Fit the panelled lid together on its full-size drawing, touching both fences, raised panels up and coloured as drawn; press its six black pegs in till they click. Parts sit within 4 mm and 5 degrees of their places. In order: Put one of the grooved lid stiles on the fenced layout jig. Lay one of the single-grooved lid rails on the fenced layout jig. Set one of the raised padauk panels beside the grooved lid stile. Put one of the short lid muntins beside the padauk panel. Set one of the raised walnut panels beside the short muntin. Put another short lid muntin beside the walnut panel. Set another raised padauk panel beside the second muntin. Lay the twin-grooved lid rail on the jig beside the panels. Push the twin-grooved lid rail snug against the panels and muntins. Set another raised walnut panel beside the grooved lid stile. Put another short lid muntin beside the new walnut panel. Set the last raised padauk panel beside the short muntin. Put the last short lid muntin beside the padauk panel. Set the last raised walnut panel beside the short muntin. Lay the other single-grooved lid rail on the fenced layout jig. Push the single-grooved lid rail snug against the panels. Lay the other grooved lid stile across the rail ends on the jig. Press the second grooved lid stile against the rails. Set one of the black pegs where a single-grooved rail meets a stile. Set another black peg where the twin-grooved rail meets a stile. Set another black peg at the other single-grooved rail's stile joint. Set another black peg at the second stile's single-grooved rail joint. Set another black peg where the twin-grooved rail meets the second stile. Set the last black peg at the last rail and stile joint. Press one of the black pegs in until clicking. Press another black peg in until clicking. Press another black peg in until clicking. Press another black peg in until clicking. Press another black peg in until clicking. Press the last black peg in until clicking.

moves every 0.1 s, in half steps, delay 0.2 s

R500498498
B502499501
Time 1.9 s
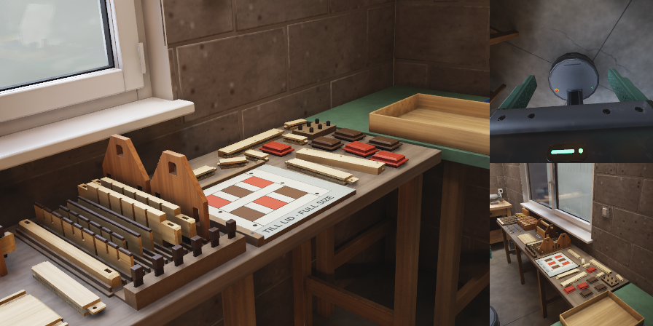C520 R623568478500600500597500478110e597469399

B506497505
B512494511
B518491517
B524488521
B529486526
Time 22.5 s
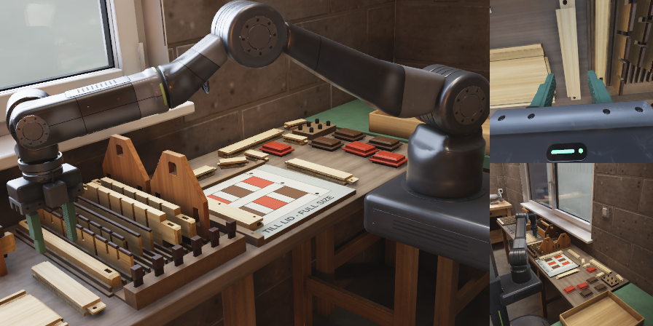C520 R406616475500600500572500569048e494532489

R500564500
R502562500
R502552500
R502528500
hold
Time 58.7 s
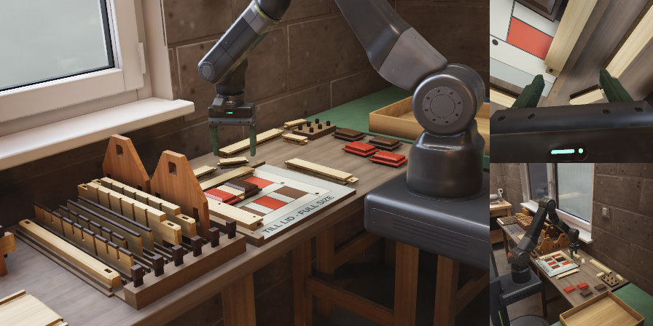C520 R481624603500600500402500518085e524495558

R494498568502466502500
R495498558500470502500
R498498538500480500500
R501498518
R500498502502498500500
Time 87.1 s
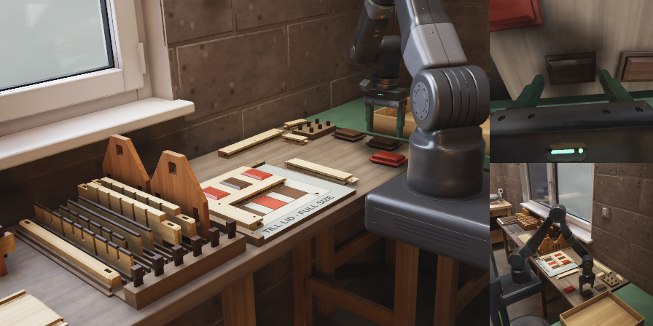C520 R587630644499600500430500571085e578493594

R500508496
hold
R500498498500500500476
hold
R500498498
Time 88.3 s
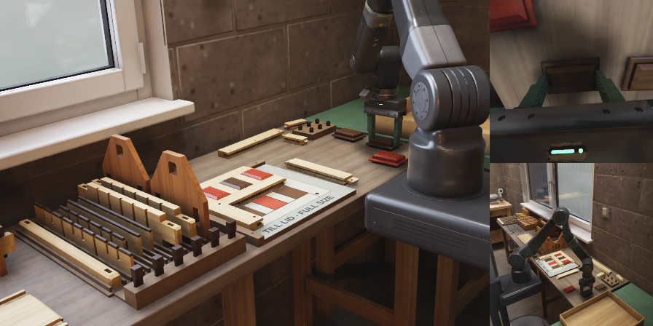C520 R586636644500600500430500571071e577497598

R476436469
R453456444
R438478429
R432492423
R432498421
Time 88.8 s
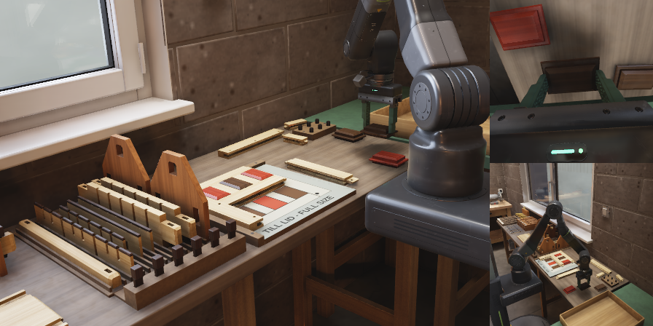C520 R580624636500600500430500571071e575488587

R432500419
R432500419
R430500420
R430498422
R432498421
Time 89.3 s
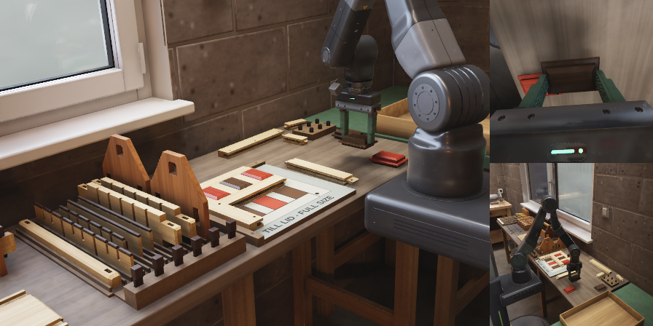C520 R561624615500600500430500571071e564483575

R432500421
R432500421
R432500421
R430500422
R430500422
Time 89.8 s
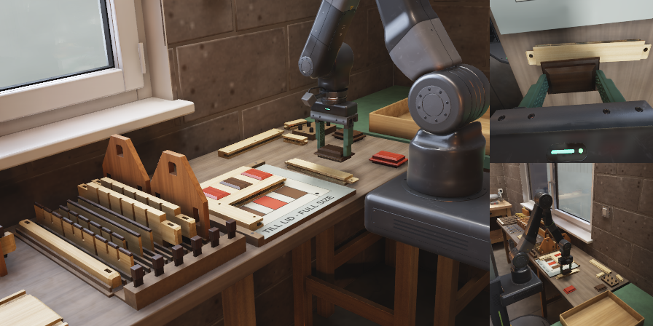C520 R542624594500600500430500571071e552480562

R432498421
R432498421
R430500422
R430500422
R430500424
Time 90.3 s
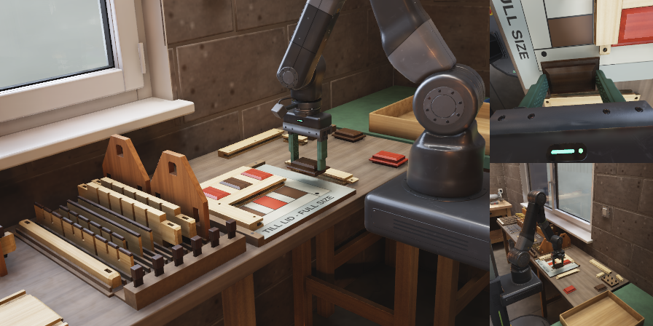C520 R523624573500600500430500571071e542479547

R430500424
R430500422
R430500422
R432500425
R441498435
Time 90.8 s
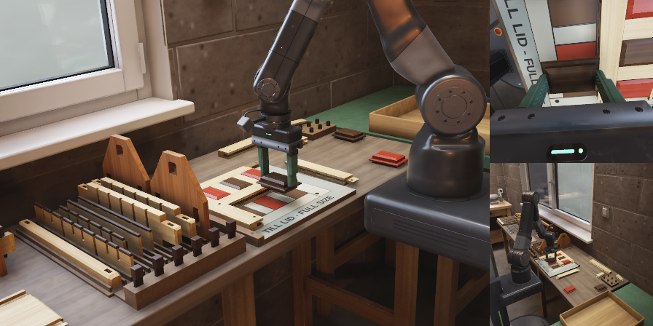C520 R504624551500600500430499571071e534480532

R451498448
R472500471
hold
hold
hold
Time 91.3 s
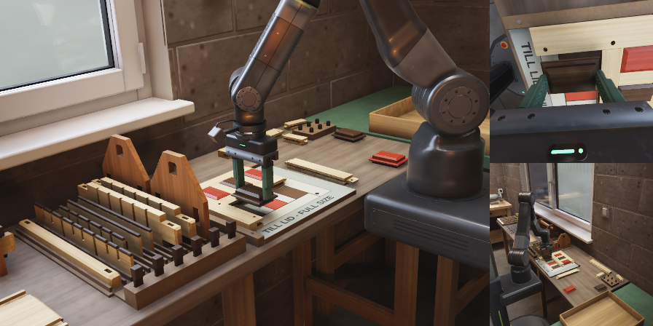C520 R492625538500600500430500571071e530483522

R502498500
hold
R504498502
hold
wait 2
R502516502
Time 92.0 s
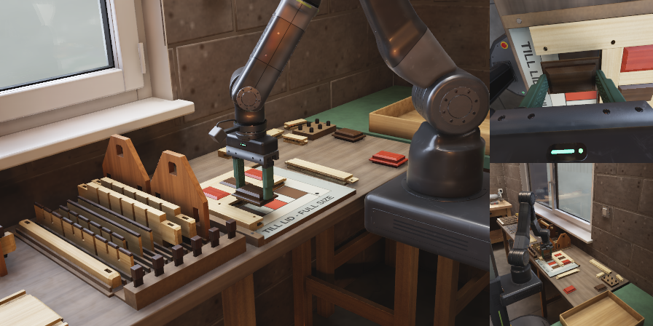C520 R492624538499600500430500571071e530483522

R502532502
R502538502
R502534500
R498520496
R494506492
R493498490
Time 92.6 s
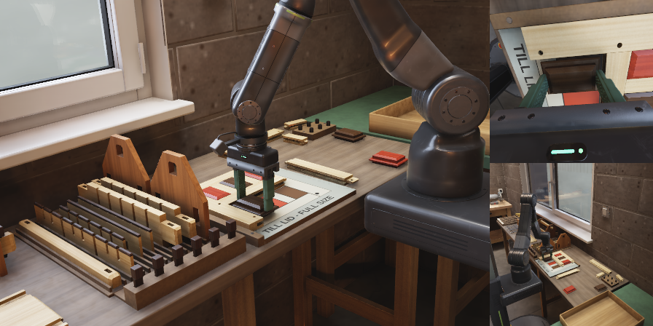C520 R492632539500600500430500571071e523487522

R493498490
R496498494
hold
R500498500500500500500
hold
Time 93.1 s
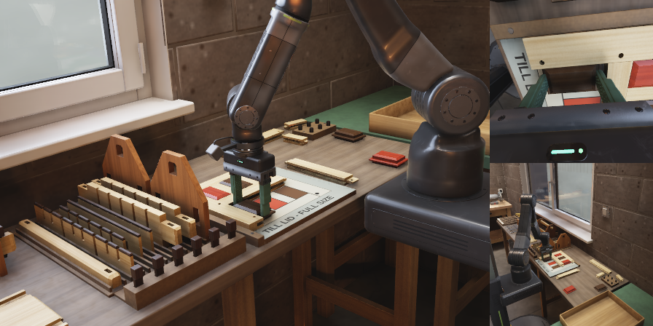C520 R490633536500600500429500571071e522488521

hold
R502500500500500500510
R502500500500500500506
hold
hold
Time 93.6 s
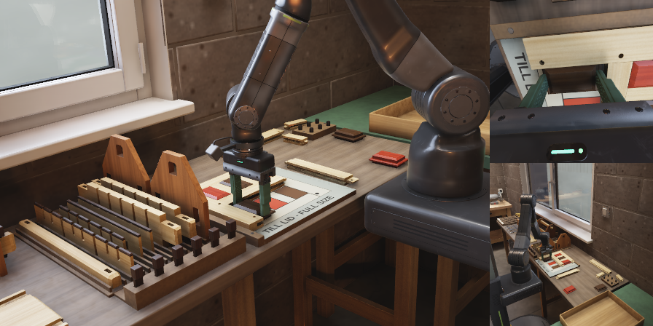C520 R490633536500600500429500571073e521489521

R502492502
R502466504
R505444512500500500508
R516452545
R524476581
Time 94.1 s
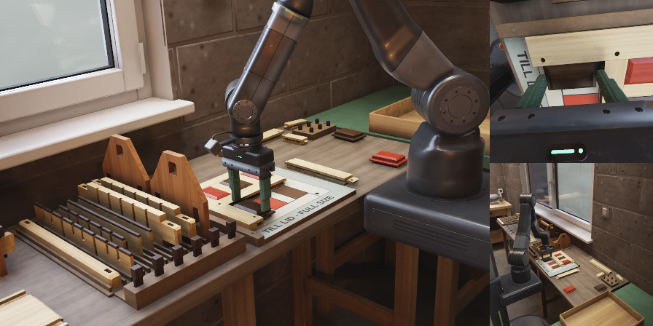C520 R490628537500600500429500571077e524487521

R527494601
R527498603500498500500
R529498601
R529498601
R529500603
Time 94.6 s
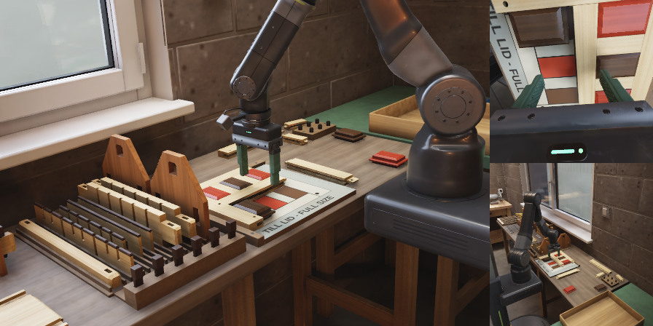C520 R496624560500600499429500570085e531483534

R529500603
R529500601
R529500601502498500500
R529500601
R529498601
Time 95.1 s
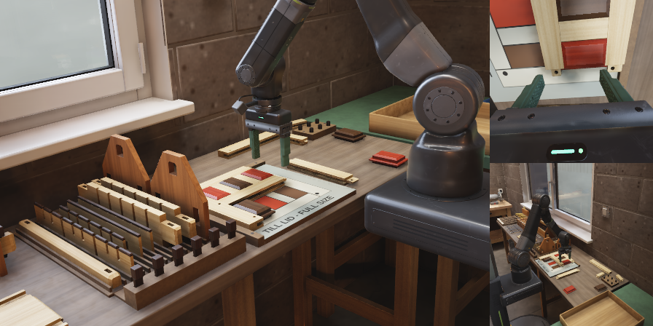C520 R504624587500600499428501570085e534485550

R529498601
R527498601
R527500599500498500500
R529498599
R529500599
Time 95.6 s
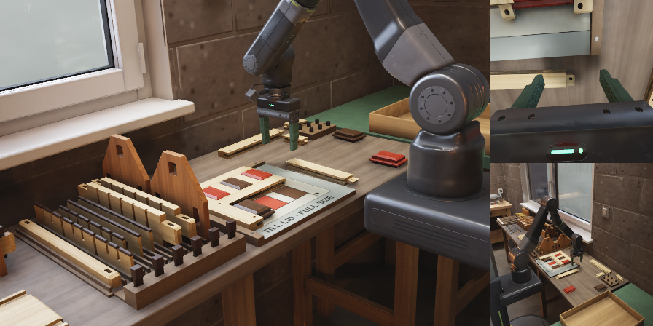C520 R511624615500600500428500569085e538489567

R527498601
R527498601
R529500599
R527500599502498502500
R525498597
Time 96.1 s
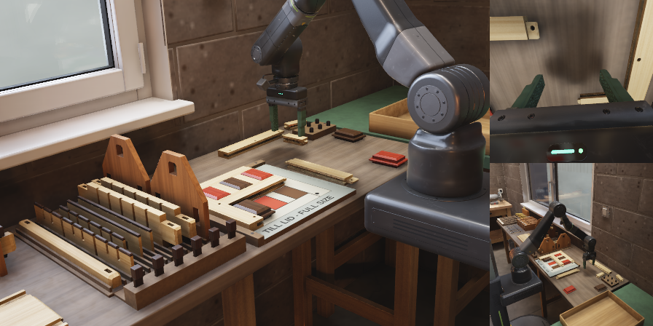C520 R519624643500600499427501569085e542497582

R524498585
R519498565
R510498536
R503498510
hold
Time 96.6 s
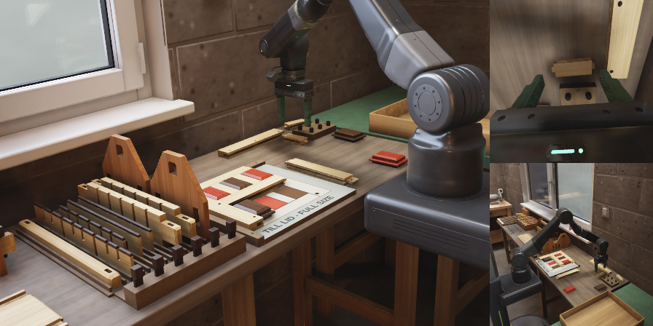C520 R525624665499600500427500568085e546506595

hold
hold
hold
R498498496
hold
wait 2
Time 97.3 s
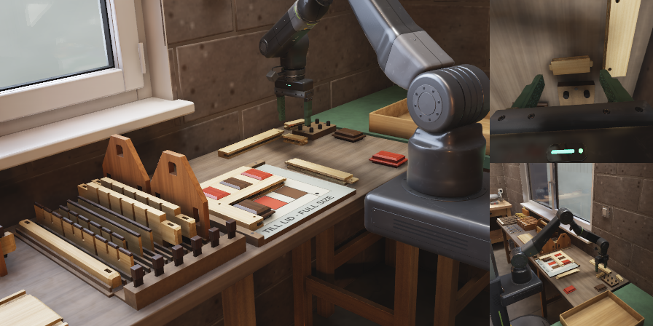C520 R525624665499600500427500568085e546507596

R502522498
R500546496
R500556496
R500548498
R502528498
hold
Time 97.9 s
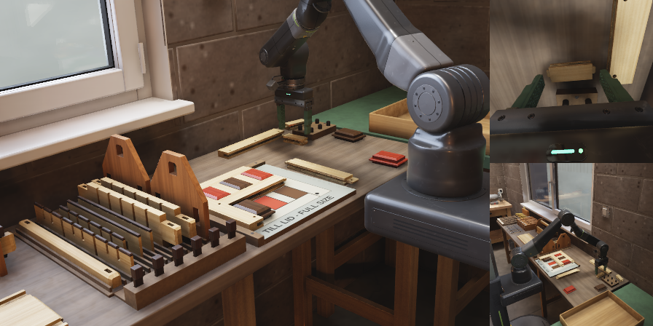C520 R525632665500600500427500568085e544511599

hold
R500498498500500500476
R500498498
hold
hold
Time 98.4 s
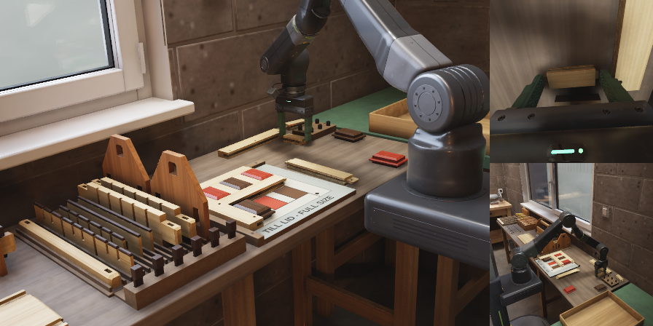C520 R525636665499600500427500568085e544513600

hold
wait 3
R500466498
R497436490
R492434458
R486456425
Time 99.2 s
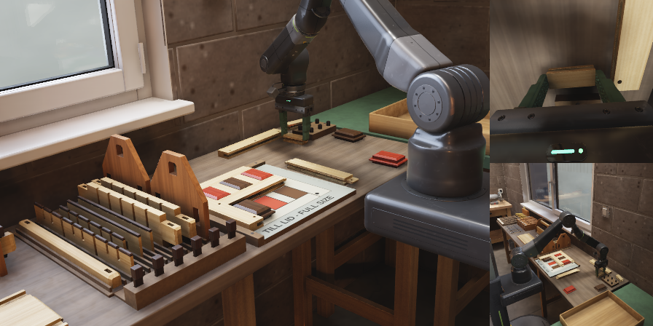C520 R525633665500600500427500568071e544512599

R479478405
R479492397
R478498393500502498500
R478500393
R478500393
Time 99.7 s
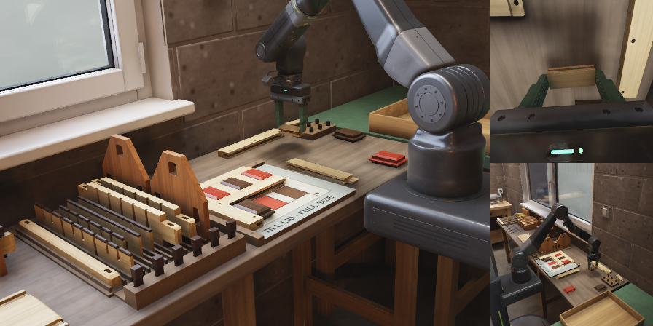C520 R521623646500600500427499568071e544498585

R478500393
R478500395
R478500395
R478500395498502502500
R478500393
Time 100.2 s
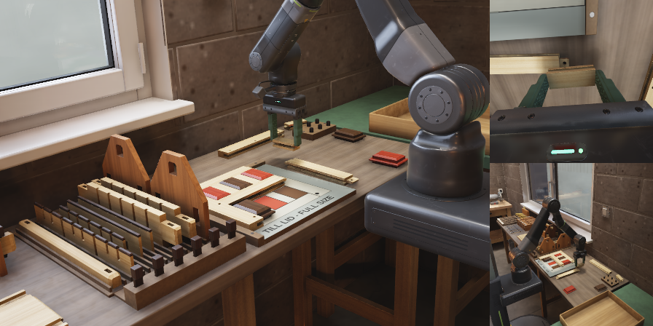C520 R515624617500600501427500569071e540489570

R478500393
R478498395
R478500395500502500500
R478500395
R480500395
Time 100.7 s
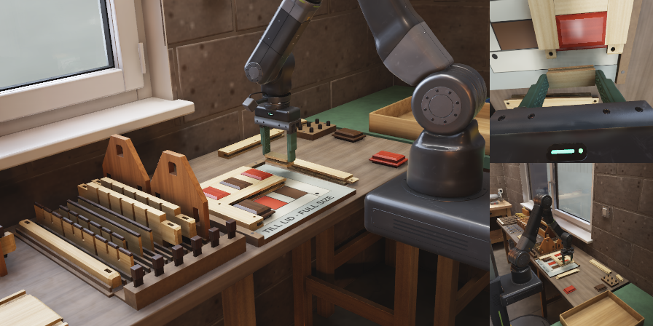C520 R508624589500600500428500569071e536484553

R480500395
R480500395
R479500397
R481500411498502500500
R486498429
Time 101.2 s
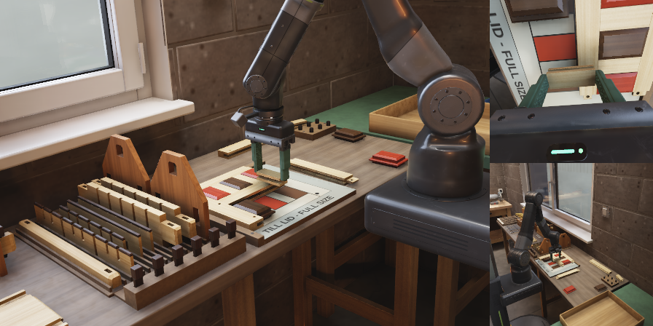C520 R502624560500600501429499570071e533482535

R494498460
hold
hold
R500500502
R500502500
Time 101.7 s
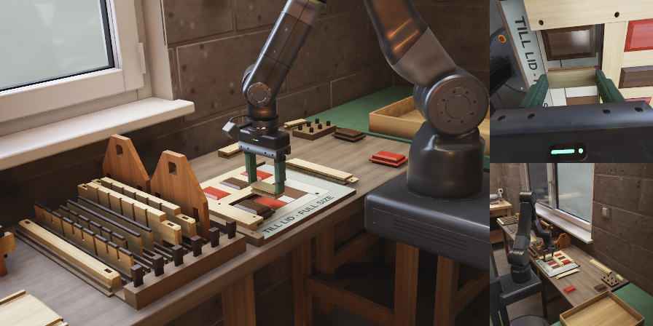C520 R499624545500600500429500571071e532481526

R502516500
R502532502
R500538502
R500534500
R498520496
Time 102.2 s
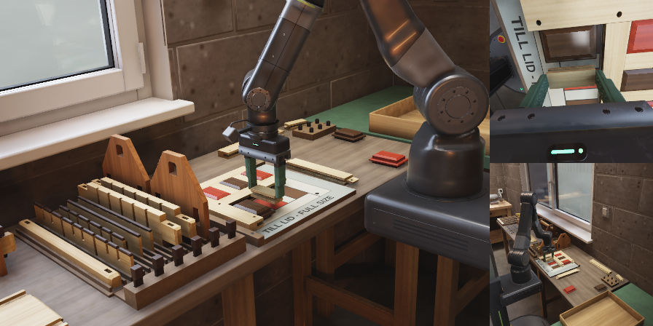C520 R499628545500600500429500571071e528484526

R496506492
R491500490
R491500490
hold
R500500498
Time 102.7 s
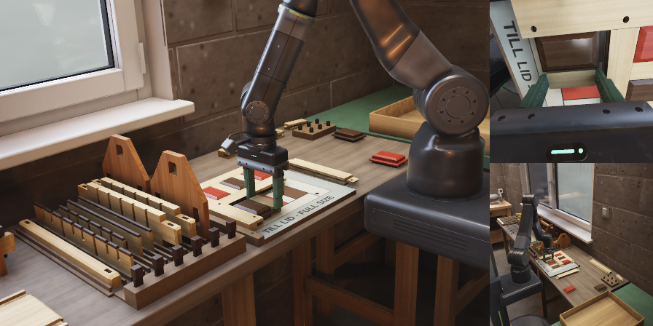C520 R497633544500600500429500571071e523487526

hold
hold
R502500500500500500510
R502500500500500500506
hold
hold
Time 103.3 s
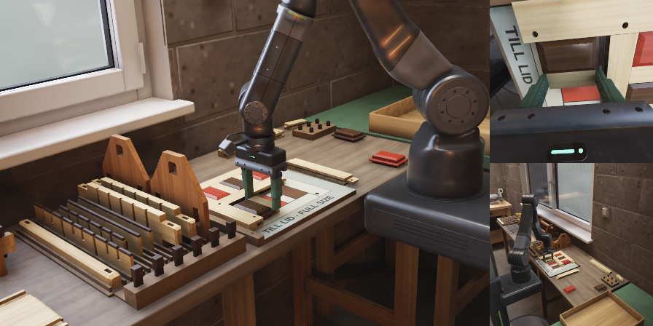C520 R497633543500600500429500571073e523487525

R502482502
R504452504
R523444517500500500508
R554464541
R575486560
